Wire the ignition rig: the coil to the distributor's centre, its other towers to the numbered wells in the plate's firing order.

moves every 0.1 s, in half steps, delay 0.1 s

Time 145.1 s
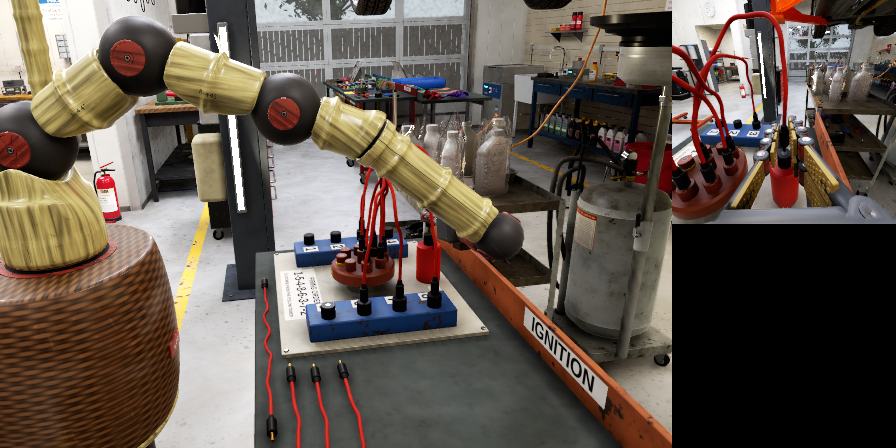C521 R552599515476519595597498525014e480528446

hold
hold
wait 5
R498494496
R498494494500498498500
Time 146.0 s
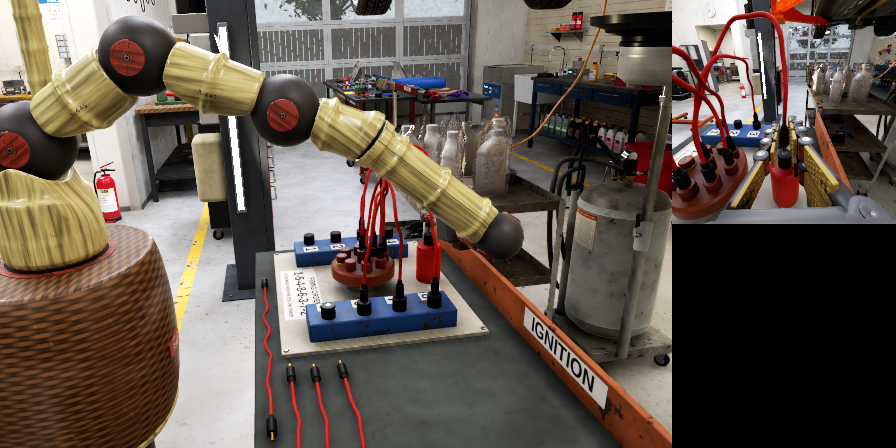C521 R552599515476518595597498525014e480529446

R498496494
R498502496
R498508498
R496510498
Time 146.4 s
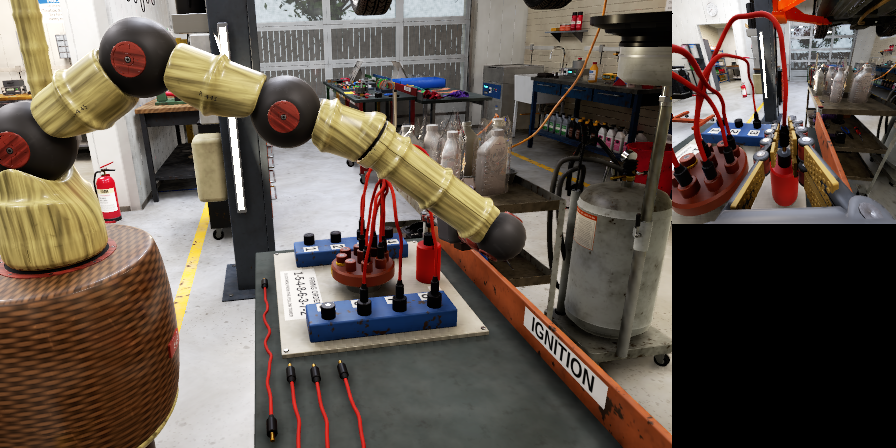C521 R552600515475519595596497526014e480530446

R496506498
hold
hold
hold
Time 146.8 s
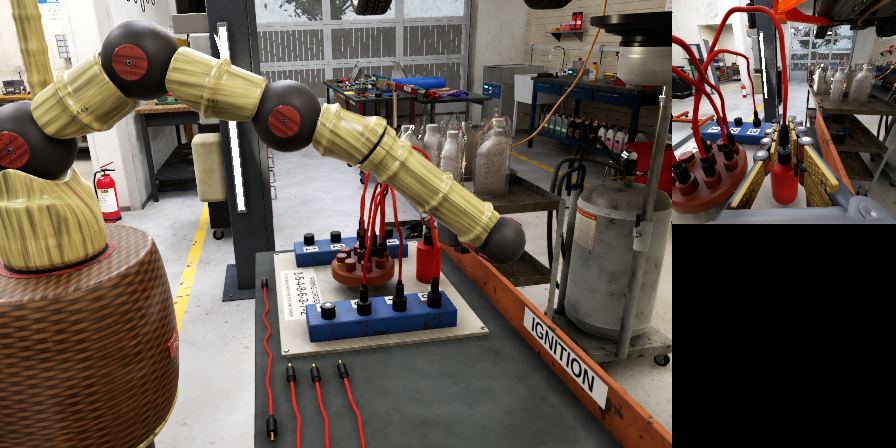C521 R552601515475518595596497526014e481531446

R496510500496502500500
R496518500494502498500
R494526500494500498500
R494530500494500500500
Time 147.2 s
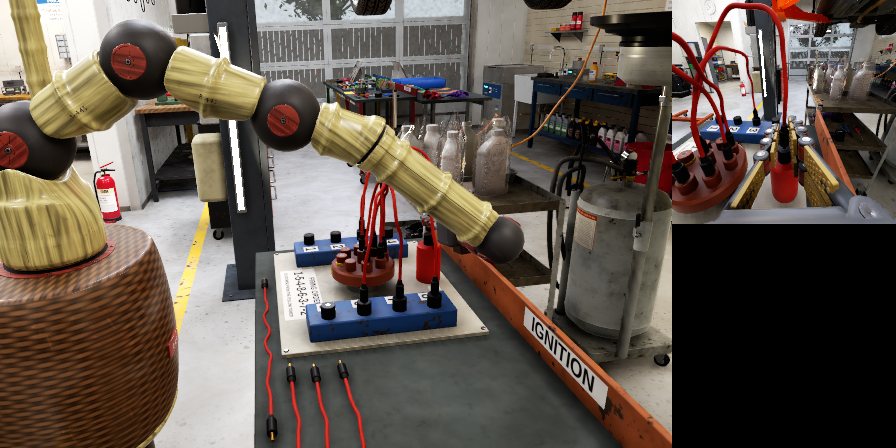C521 R552602515475520595597496526014e481531446

R494534500492500500500
R494540500
R492544500
R492544500492502502500
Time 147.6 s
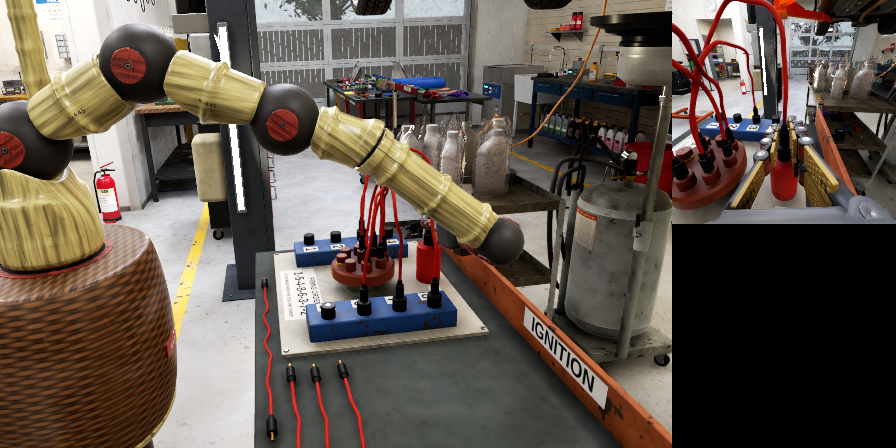C521 R552604515475520595596496526014e481533446

R492540502490502500500
R492536502
R494522500494500502500
R496504498500500504500
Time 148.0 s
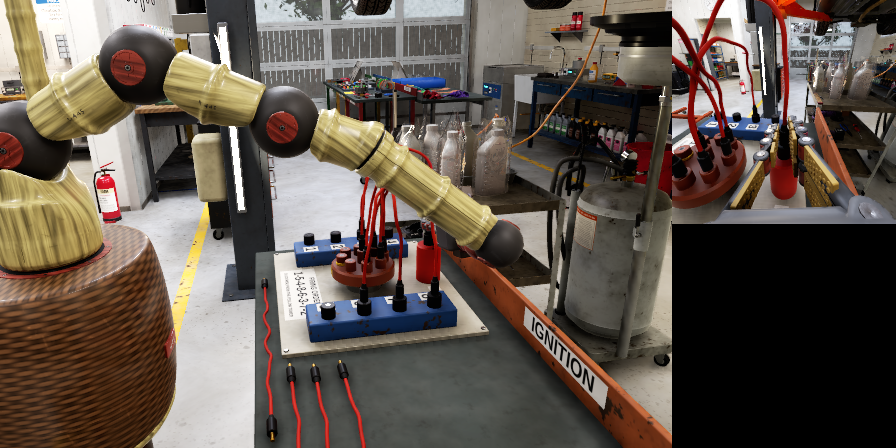C521 R552604515475520595596496526014e481534446

R498496498502500502500
R498488496502500502500
hold
R498486496
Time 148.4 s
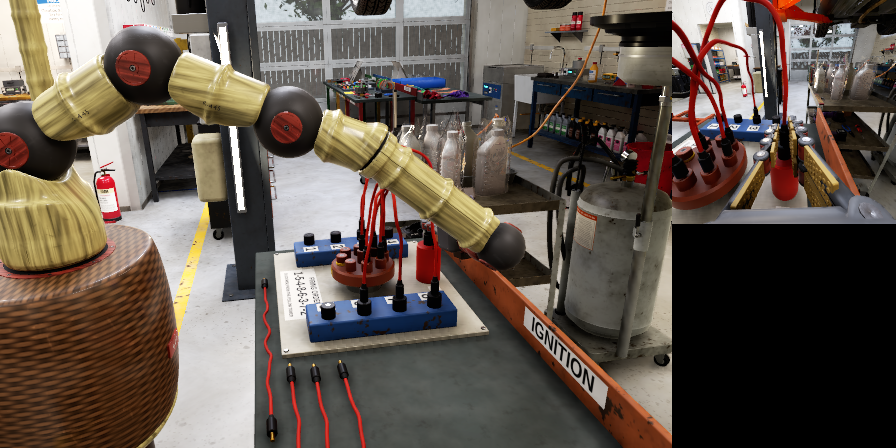C521 R552604515474519595596498527014e481533446

hold
R498486496502502498500
hold
hold
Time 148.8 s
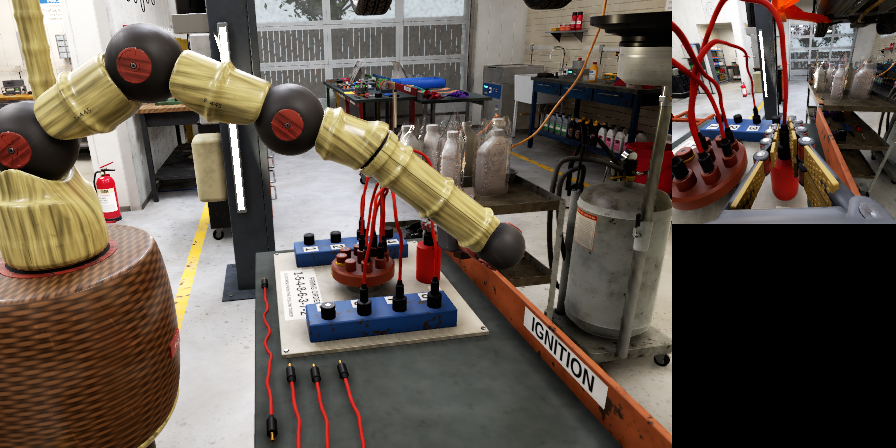C521 R552604515475519595597498526014e481532446

R498492498500500498510
R498494498500500498509
R498496498
R498494496
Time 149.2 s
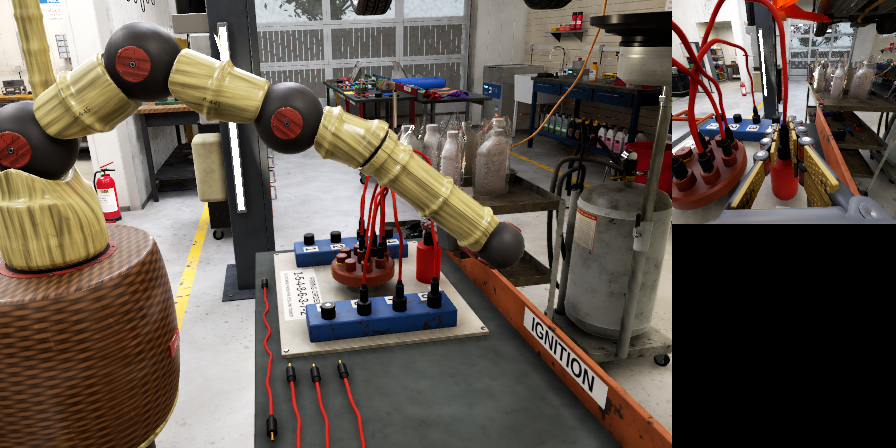C521 R552604515475519595597497526015e481532446

R501492484
R503484470500498498500
R507462448500494490500
R505442430499488480500
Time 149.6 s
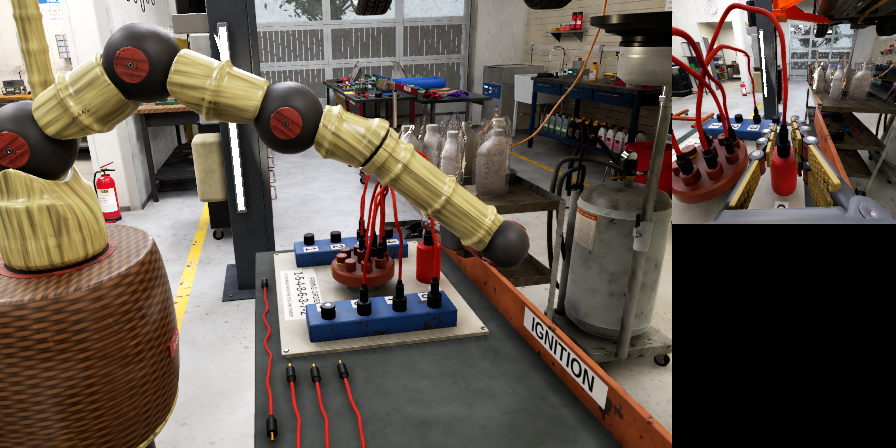C521 R554601510474520595596494527023e481531443

R500422420496480460500
R494410420491474439503
R492400420490466427500
R488400419490460427500
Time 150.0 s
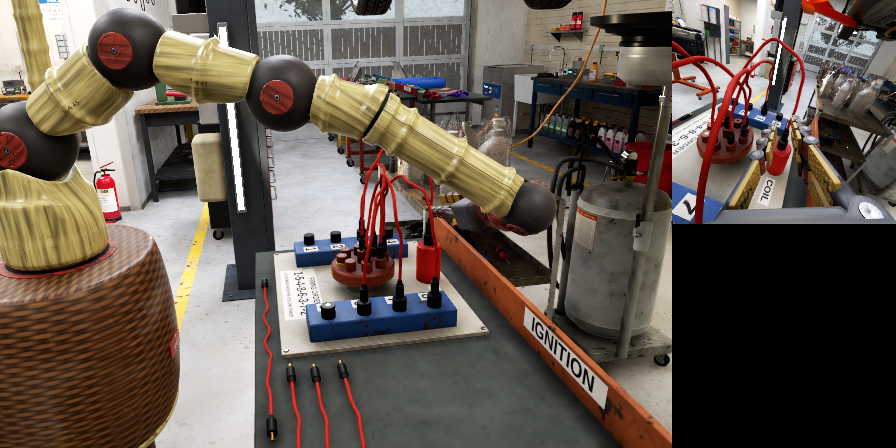C521 R554584494469534589582463543023e478517437

R484416419487454431500
R478436421487452435500
R468460424487448437500
R460478426487448441500
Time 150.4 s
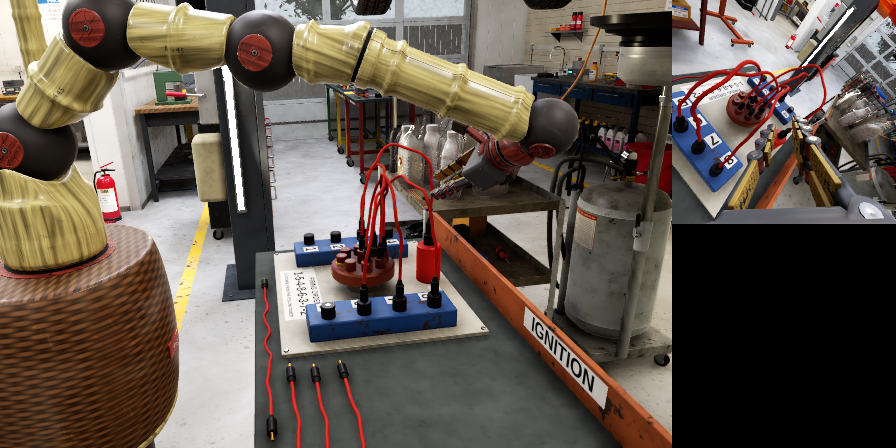C521 R550571478464556574541438567026e473504435

R449500427485444443500
R443516429485442447500
R437532433484440449500
R435544433484438451500
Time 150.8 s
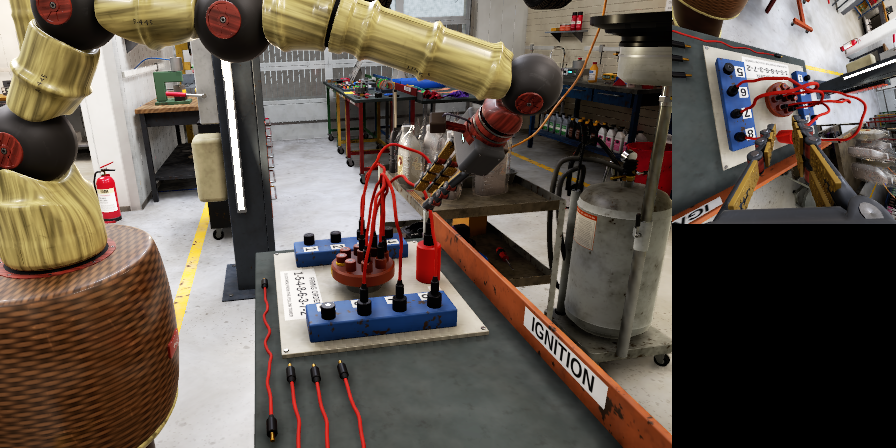C521 R542572465464574557496438578026e466496435

R429560432484436453500
R423572432484434455500
R417580432484430457500
R415584432484428459500
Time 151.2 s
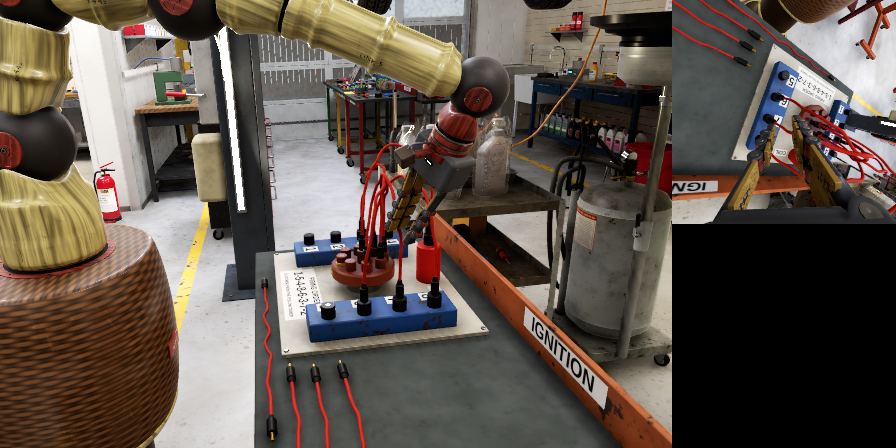C521 R526587450472591532439458567026e447487437

R415588430486424461500
R415592430488422463500
R419590430488418465500
R425586434490418467500
